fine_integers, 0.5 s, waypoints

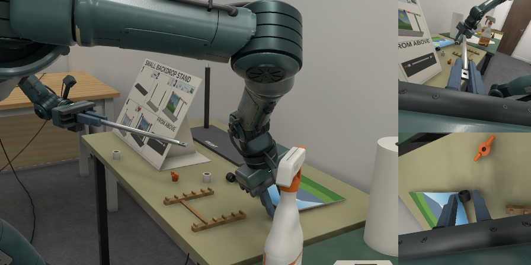R 549 -140 26, 40 -1 -92, -92 3 -40, 29. L 317 297 122, 42 -91 -1, -91 -42 0, 12. Base. Camera -23 -804 465, 47 82 -31, 87 -49 2
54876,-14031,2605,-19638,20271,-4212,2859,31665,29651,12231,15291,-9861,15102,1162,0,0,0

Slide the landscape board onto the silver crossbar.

55220,-13951,1945,-19633,20264,-4217,2859,31663,29639,12253,15253,-9837,15128,1,17,17,1
